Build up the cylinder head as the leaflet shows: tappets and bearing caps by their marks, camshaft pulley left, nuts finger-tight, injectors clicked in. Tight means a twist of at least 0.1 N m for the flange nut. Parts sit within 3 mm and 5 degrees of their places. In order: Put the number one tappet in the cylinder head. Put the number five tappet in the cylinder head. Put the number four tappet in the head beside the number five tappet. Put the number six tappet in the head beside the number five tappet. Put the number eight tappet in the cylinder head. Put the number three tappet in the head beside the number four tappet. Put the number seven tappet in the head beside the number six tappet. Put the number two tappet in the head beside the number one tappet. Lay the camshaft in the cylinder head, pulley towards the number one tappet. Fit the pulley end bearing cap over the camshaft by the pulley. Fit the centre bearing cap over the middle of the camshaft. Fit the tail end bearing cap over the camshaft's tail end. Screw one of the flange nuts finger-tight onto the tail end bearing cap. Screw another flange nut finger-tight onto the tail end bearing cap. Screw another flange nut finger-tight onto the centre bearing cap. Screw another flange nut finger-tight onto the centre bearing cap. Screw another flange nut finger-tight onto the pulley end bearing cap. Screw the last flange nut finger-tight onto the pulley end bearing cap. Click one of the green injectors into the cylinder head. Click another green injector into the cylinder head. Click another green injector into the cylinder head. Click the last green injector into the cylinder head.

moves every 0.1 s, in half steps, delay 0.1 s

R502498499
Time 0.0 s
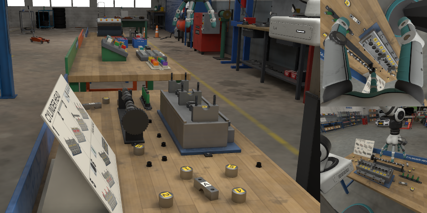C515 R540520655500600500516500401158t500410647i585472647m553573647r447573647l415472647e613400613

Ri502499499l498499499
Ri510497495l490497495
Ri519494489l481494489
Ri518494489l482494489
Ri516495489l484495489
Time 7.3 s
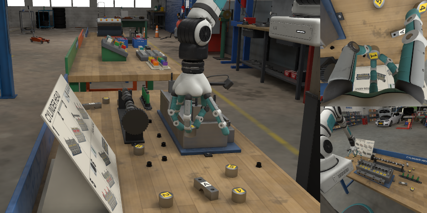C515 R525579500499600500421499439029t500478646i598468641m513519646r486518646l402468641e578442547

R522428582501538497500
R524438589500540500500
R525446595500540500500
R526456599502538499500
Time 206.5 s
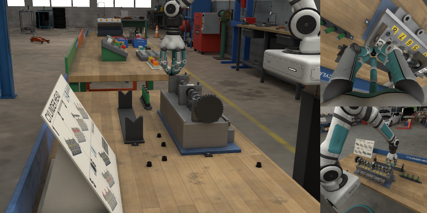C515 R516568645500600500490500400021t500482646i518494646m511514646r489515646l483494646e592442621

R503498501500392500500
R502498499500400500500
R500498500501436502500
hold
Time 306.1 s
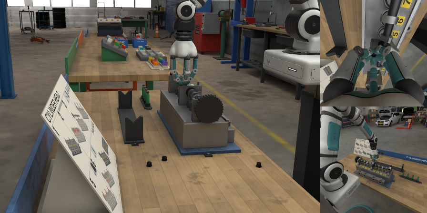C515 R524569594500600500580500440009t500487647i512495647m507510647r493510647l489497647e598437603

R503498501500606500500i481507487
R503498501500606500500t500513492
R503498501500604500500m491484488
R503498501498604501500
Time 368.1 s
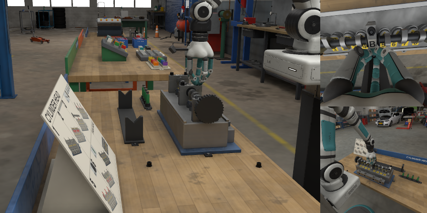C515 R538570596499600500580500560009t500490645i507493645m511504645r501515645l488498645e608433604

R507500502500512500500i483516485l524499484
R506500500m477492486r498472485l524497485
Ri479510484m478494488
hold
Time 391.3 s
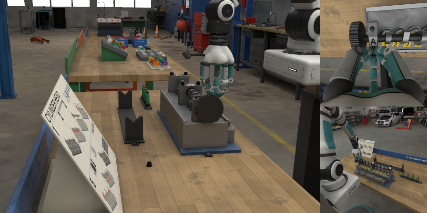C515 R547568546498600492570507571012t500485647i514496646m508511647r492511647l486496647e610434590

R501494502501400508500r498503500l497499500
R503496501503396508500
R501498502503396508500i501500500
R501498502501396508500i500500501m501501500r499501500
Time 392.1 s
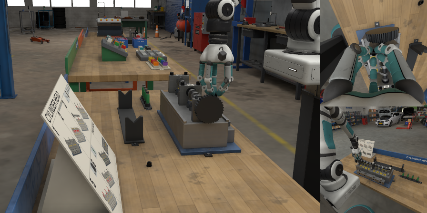C515 R547568546498600492433505574020t500482646i517494646m511514646r489514646l483495646e610434590

R503498501503396508500
R503498501503394508500
R501498502501394508500
R501498504501396508500
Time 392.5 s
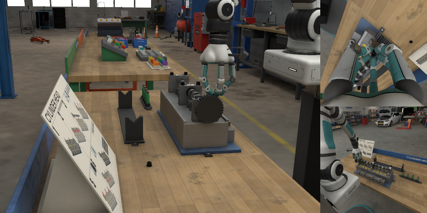C515 R547568546499600493400499506020t500482646i517494646m511514646r489514646l483495646e610434590

R501498504501396508500
R503498501501396508500
R503498501501396508500
R501498504502394510500
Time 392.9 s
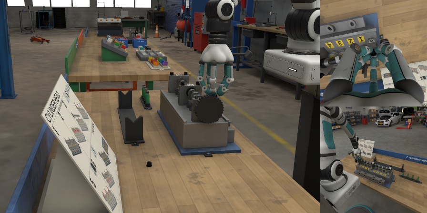C515 R547567546499600492425494434020t500482646i517494646m511514646r489514646l483495646e610434590

R501498504502394510500
R501498502503396508500
R503498501503396508500
R503500501501394508500
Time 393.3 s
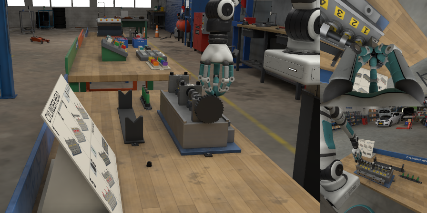C515 R547567546498600492484492402020t500482646i517494646m511514646r489514646l483495646e610434590

R501498504501394508500
R501498504501396508500
R501498502502396510500
R503498501502396510500
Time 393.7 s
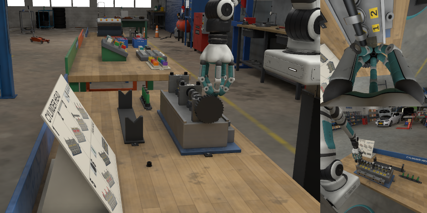C515 R547568546499600492565495425020t500482646i517494646m511514646r489514646l483495646e610434590

R503498501501396508500
R501498502503394508500
R501498504503394508500
R501498504500414506500
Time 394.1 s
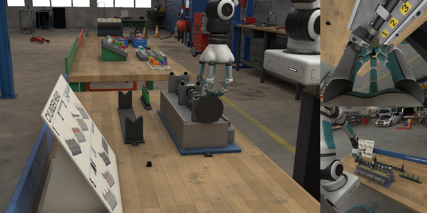C515 R547568546499600493600501492020t500482646i517494646m511514646r489514646l483495646e610434590

R501498504499456504500
hold
R503498501
hold
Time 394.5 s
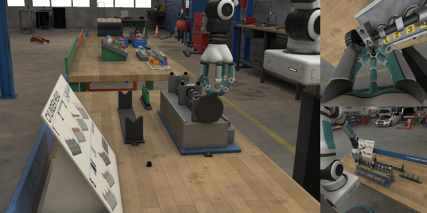C515 R547568546498600492595504531020t500482646i517494646m511514646r489514646l483495646e610434590

R501500502500500500500t500502500i497501500m498498500r502498500l503501500
R501502502500496500500t500504500i496502500m497497500r503497500l504501500
R501504502i495502500m497497500r503497500l504501500
R503502501500502500500t500504500i495502500m497496500r503496500l505501500
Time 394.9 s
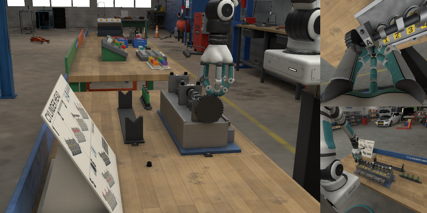C515 R547568546499600493594504533015t500484646i515495647m509513646r491513647l486495647e610434590

R503500503500512500500t500504500i495501500m500499500r503496500l505501500
R503500503499528498500t500504501i500500499r500500499l503501500
R501500502499552496500t500503498i493503496m496495496r504495496l506502496
R501500502498580494500t500508494i486506491m491489492r507490492l513504491
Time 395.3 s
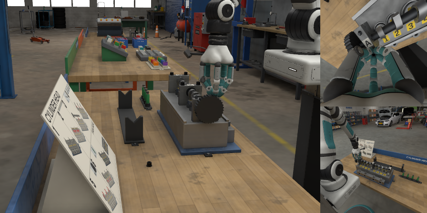C515 R547568546498600493598503518012t500487648i513495648m509512647r492511647l488496648e610434590

R503500503497596492500t500512491i480508487m487484488r511484489l518505487
R503498503497602492500m488485489
R503498503499604492500i482508488m490485489r510487490l517505489
R503498503499604492500r511487490
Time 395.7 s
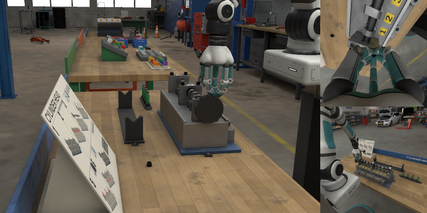C515 R547569546498600492586498450008t500488645i512495646m506511646r492509646l489496646e609434590

R503498503497604492500
R503498503497604492500
R503498503497604492500
R503498501497604491500
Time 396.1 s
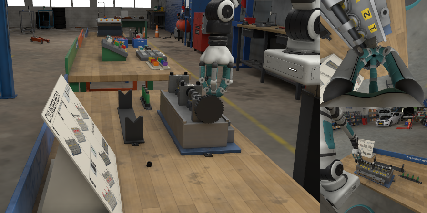C515 R547569546498600493527493404009t500488645i512495646m507511646r493509646l489496646e609434590

R503498501497602491500
R503498501499602492500i483509488m491484489
R503498501499604492500
R503498501497604492500
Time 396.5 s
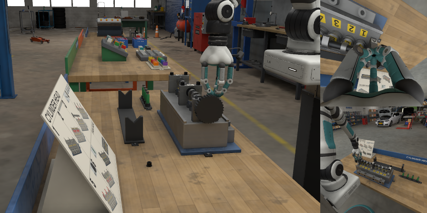C515 R547569546498600493452493412009t500488645i512495646m507511646r493509646l489496646e609434590

R503498501497604492500
R503498501497604492500
R503498501497604492500
R503496501497604492500t500510494i483510488r511488490l516504490
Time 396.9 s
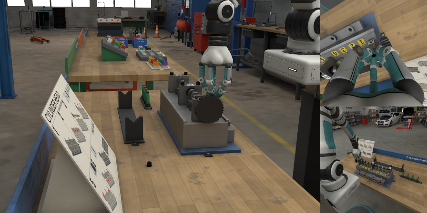C515 R547569546498600493404496471009t500488645i512495646m507511646r493509646l489497646e609434590

R503498501497602492500
R503498501497602492500
R503496501497604492500
R500498500497604492500i483511488m492483489
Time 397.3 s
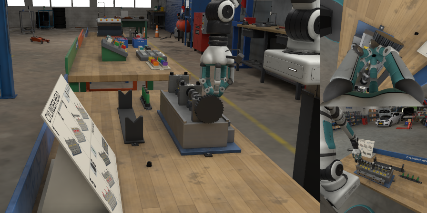C515 R547569546498600493411502545009t500488645i512495647m507511646r493509646l490497646e609434590

R501498502497604492500
R501496502497604492500
R501498502497604492500
R501498502497604492500
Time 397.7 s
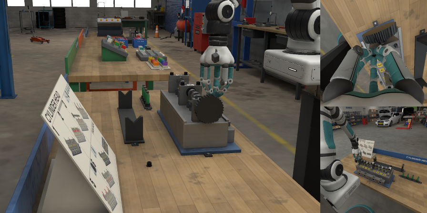C515 R547569546499600493468506594009t500488645i512495647m508510646r493509646l490497646e609434590

R501498502497604492500
R501498502497602492500
R501498502497602492500
R501498502497604492500
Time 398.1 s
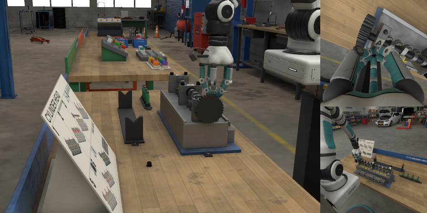C515 R547569546499600493542507590009t500488645i512495647m508510646r493509646l490497646e609434590

R501498502498582494500
R501498504499540498500i482512487m490484488l516503490
Rt500509495i485511489m492486490r509491492l513502492
Rt500507496i487510491m493488492r508492494l511501494
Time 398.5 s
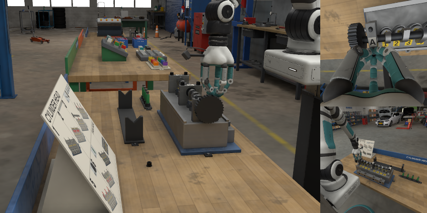C515 R547569546498600492579506562009t500488645i512496647m508510646r493509646l489496646e609434590

Rr507493495l510501494
R501498502500502500500t500504498i493505496m497494497r504496497l505501497
R501498502499504498500t500501500i500499500m500499500r501500500l501500500
Rt500499500m501500500r500500499l500500499
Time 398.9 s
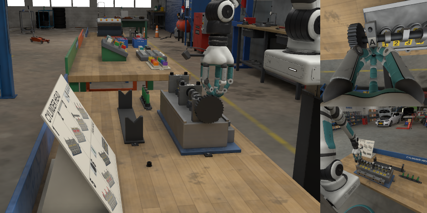C515 R547569546498600493579506561009t500487646i513496647m508510646r493510646l489496646e609434590

R501496502498494501500i501500500m500500499r500500499
R501496502499472504500t500499499m501500499r500500499l500500499
R501494504502442506500i501500499m501501499r500501499l499500499
R503494503502418506500t500497500i503499500m502502500r499502500l497499500
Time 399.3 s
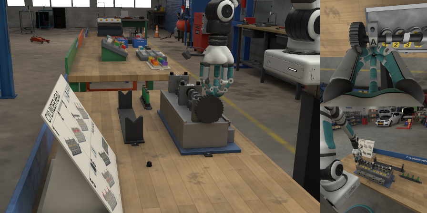C515 R547569546498600492570507571013t500486646i514495647m509512646r491511646l487495646e609434590

R501494502500404506500t500498500i503499500r499503500
R501496502501398508500m501501500r499502500
R501498502501396508500t500499500m500501500r499502500l498500500
R503498503501394508500
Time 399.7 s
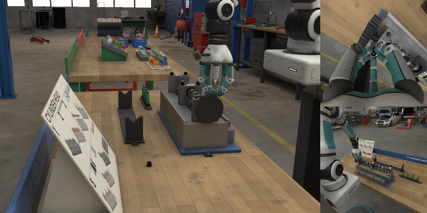C515 R547568546498600493506508600018t500484646i517494647m511514646r490513646l485494646e610434590

R503498503501394508500t500498501r499501501l498500501
R503498501501396508500
R501498502501396508500
R501498502501394508500
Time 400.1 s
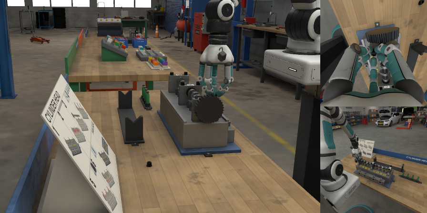C515 R547568546499600492434505575020t500482646i517494647m510514646r489515647l483494647e610434590

R501498504501394508500
R501498504502396510500
R501498502502396510500
R503498501503394508500
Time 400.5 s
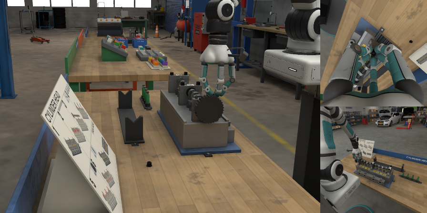C515 R547568546498600492400499507020t500482647i517494647m510514646r489515647l483494647e610434590

R503498501503394508500
R501498502501396508500
R501498502501396508500
R501498504501394508500
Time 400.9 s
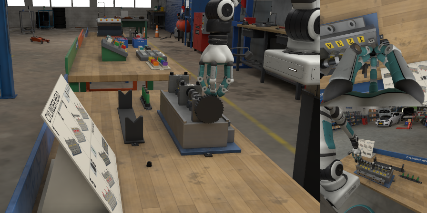C515 R547568546499600492424494435020t500482647i517494647m510514646r489515647l483494647e610434590

R501498504503394508500
R503498503503396509500
R503498501501396508500
R503498501501394508500
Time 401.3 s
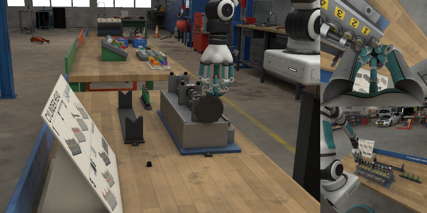C515 R547568546498600493493493401020t500482647i517494647m510514646r489515647l483494647e610434590

R501498502501394508500
R501498502501396508500
R501498502501396508500
R501498504502394510500
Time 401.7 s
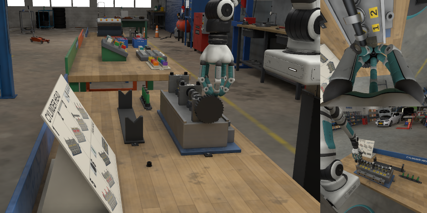C515 R547568546499600492565495424020t500482647i517494647m510514646r489515647l483494647e610434590

R503498503502394510500
R503498501501396508500
R501498502503396508500
R501498502503400508500
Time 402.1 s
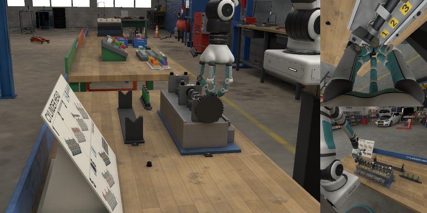C515 R547568546499600492600501492020t500482647i517494647m510514646r489515647l483494647e610434590

R501498504500434506500
R501498504499474503500
hold
hold
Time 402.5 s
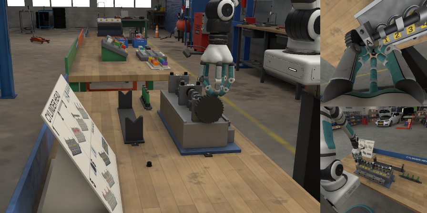C515 R547568546498600492595504531020t500482647i517494647m510514646r489515647l483494647e610434590

R503502501500498500500t500501500i498501500r501499500l502501500
R503506501t500505500i494502500m498497501r503496500l505502500
Rl505502500
R501500502500506500500t500505500i494502499m497496500r503496500l506502499
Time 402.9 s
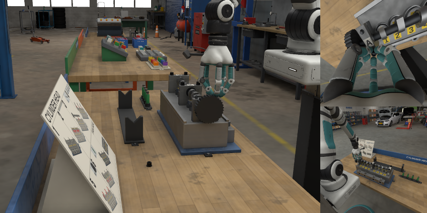C515 R547569546499600492595504532016t500484647i514495648m510513647r491513647l485495647e609434590

R501498504499522498500t500501500i499501499m496495500r503496500l506502500
R503500503499542496500m496495500r501499500l501500500
R503500501498570494500t500505497i491503495m496494496r504494496l508502495
R501500502500592494500t500510495i485505492m493491492r507490492l513504491
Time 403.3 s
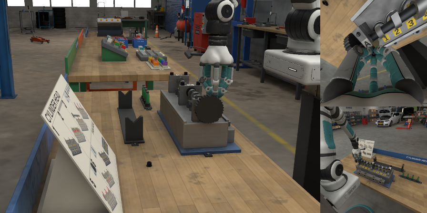C515 R547569546499600492599502510011t500485647i514496647m508510649r493511648l487496648e609434590

R501500502499602492500t500512493i483506490m491489489r508488490l517504489
R501498502497606492500t500513493i482506489m489487489r509486490l519504488
R501496502497606492500t500513492i481506488m489487489r509485489l520504487
R503496501499606492500
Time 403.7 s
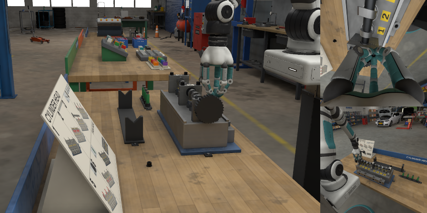C515 R547569546498600492579496439009t500488646i511497647m508509646r494510646l488497647e609434590

R503496501499606492500i482505489r508484489l520503487
R503496501497606492500
R503496501497604492500
R501498502497604492500
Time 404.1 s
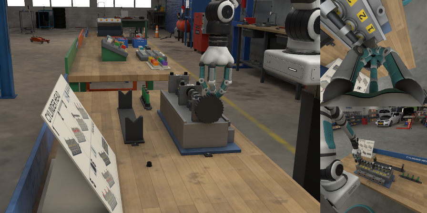C515 R547569546498600493513493401008t500488646i511496647m507509646r493510646l488497647e609434590

R501498502497606492500
R503496501497606492500
R503498501497606491500
R503498501497606491500t500512493m488488489r508484489l521502487
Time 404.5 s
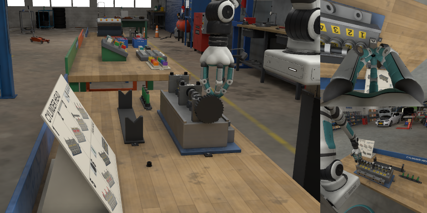C515 R547569546498600493439493421008t500488646i511497647m507509646r493510646l487497647e609434589

R503496501497606492500
R503498501497604492500
R503498503497604492500
R503498503497606491500
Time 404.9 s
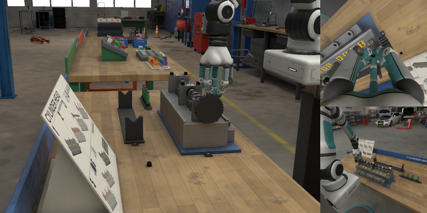C515 R547569546498600493401497487008t500488646i511497647m507509646r493510646l487497647e609434589

R503498501497606491500
R503496501497606492500
R503498501497606492500t500513493i482504489m489488490r507484489l521502487
R503498501497606492500
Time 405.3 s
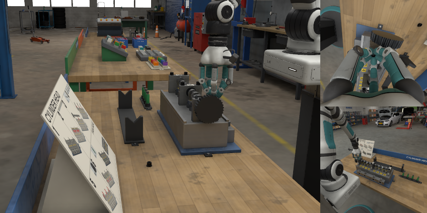C515 R547569546498600493421503561008t500487646i511497647m506510646r493510646l488497647e609434589

R503496501497606492500
R503498501497604492500
R503498501497604492500
R503498501497606492500t500513492i482502489m491488491r508485490
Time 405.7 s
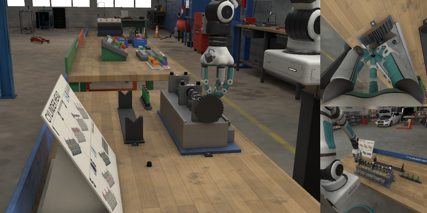C515 R547569546498600492477507597008t500487647i511498647m506510646r493509646l488496647e609434590

R503498501497606492500
R503496501497606492500
R503498501498606490500i481500489m493487491l520505487
R503498501497578492500
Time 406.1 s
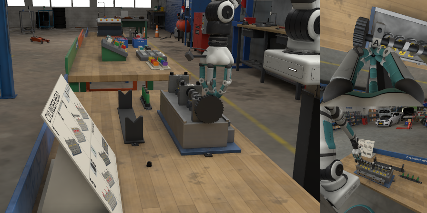C515 R547569546498600492561507579008t500487647i512498647m505510646r492509646l488496647e609434590

R503498501499536498500
hold
Rm492489492r508486490
hold
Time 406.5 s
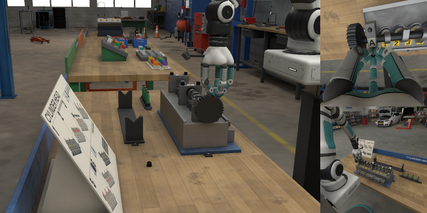C515 R547569546498600493579506561008t500487647i511496647m506509646r493509646l488496647e609434589

hold
Ri483502490m493490493r508487491l520503487
R502498499499502498500t500507497i491500496m496495497r504493496l510502495
R502498499499504498500t500499500i499500500m500499500r500499500l500501500
R503496501498498501500i501500500m500500499r499500500l499500500
R503496501499484503500m500500499r499500499
R501496502499456504500t500500499i500499499m500501499r499500499l499499499
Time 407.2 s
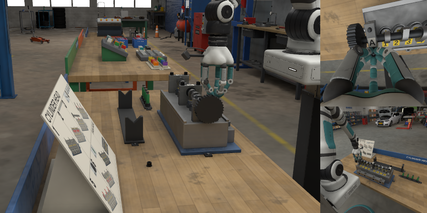C515 R547569546499600493580506560012t500485647i513497648m508510647r492511647l486496647e609434590

R501494502500428506500t500499499i500499499r499501499
R501494502500408506500t500496500i502498499m502503500r497503500l496499500
R503494501503398508500i503498499m502502499r498503500
R501496502501394508500t500498500m502502499r499502500
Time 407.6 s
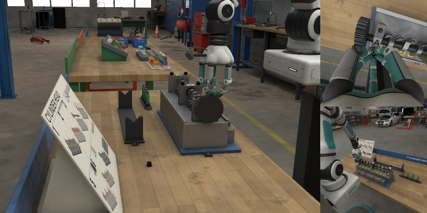C515 R547568546499600492543508590015t500484646i515496647m508513646r491511646l485496646e609434590

R501498504501392508500m501500500l499499500
R501498504501392508500m501500501r500501501
R503498501501392508500m501500501
R503498501501392508500
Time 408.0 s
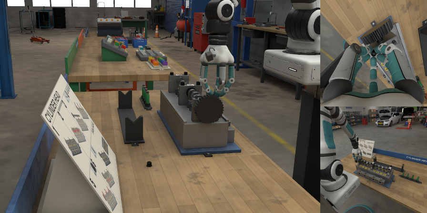C515 R547568546499600492466507594019t500482646i517494647m510514646r490513646l483495647e610434590

R501498504502392510500
R501498504502392510500
R501498502503392508500
R501498502503392508500
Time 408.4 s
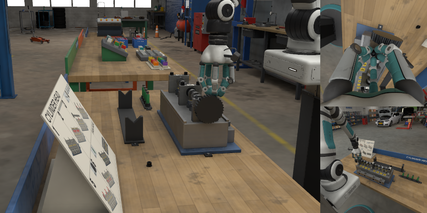C515 R547568546498600492413502549020t500482646i517494647m510514646r489514647l483495647e610434590

R501498502501392508500
R503498503501392508500
R503498503501392508500
R501498502501392508500
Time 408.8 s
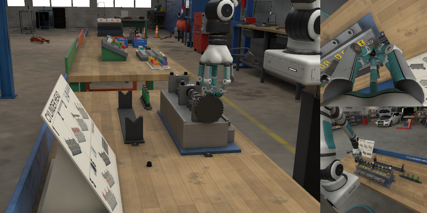C515 R547568546499600492404497472020t500482646i517494647m510514646r489514647l483495647e610434590

R501498502502392510500
R501500502502392510500
R503498503503392508500
R501498502503392508500
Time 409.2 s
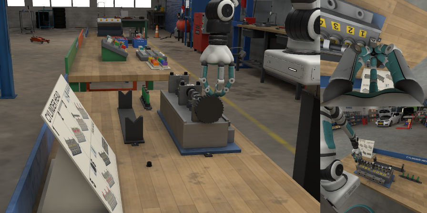C515 R547568546498600492463492407020t500482646i517494647m510514646r489514647l483495647e610434590

R501498502501392508500
R503498503501392508500
R503498503502392510500
R501498502502392510500
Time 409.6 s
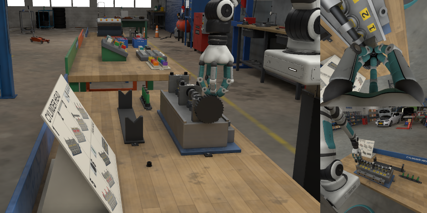C515 R547568546499600492541493409020t500482646i517494647m510514646r489514647l483495647e609434590

R501498502501396508500
R501498502502428506500
R503498503501470502500
hold
